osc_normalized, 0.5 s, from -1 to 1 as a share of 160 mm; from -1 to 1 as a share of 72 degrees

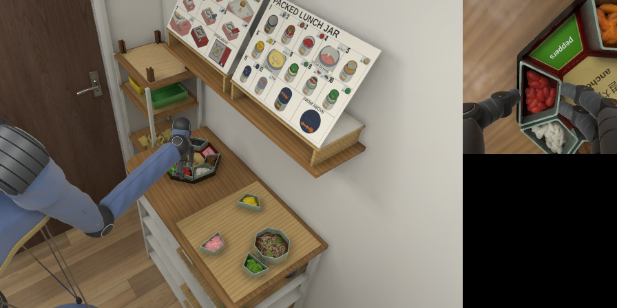R 781 -213 47, 1 0 -100, 96 27 1, 54, tips 0 -39 176, 15 37 178, -15 37 178. Base. Camera -258 -966 1369, 65 32 -69, 48 -88 4

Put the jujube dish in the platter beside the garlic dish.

[-0.008, -0.010, 0.133, 0.001, 0.001, 0.007, 0.15, 0.000, -0.139, 0.027, 0.000, 0.134, 0.021, 0.000, 0.128, 0.021, 0.000, 0.000, 0.000]
